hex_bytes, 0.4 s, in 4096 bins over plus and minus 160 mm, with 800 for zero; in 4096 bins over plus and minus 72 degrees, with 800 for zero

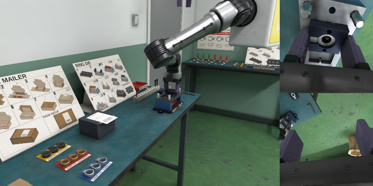R 318 -122 1689, 0 100 0, 73 0 68, 94. L 188 372 1230, 0 100 0, 86 0 -50, 58. Base. Camera 1271, 0 31 95, 100 0 0

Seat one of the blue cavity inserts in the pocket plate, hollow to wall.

8008008008008008000007FC7FD8908008008007D7800800800
